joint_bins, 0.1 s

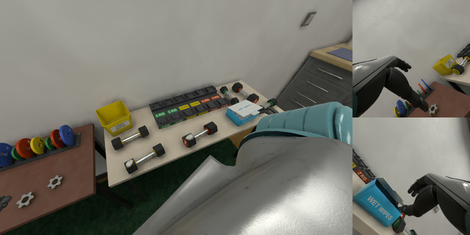R joints -49 24 48 71 12 46 29, 112 -709 117, 63 -53 -56, 58 -16 80, 38, tips 15 20 124, 21 73 125, 4 73 125. L joints -21 58 -4 118 -4 11 52, 421 261 192, 61 -43 -67, -55 38 -75, 96, tips 15 12 123, 21 -106 124, 4 -106 125. Torso joints 378. Base. Head -43 49. Camera 103 -53 632, 48 -45 -75, -68 -73 0

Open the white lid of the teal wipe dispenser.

128 128 128 128 128 128 128 101 128 128 128 128 128 128 128 128 128 128 128 128 128 129 128 126 255 128 128 128 128 128 128 128 128 128 127 128 128 128 128 128
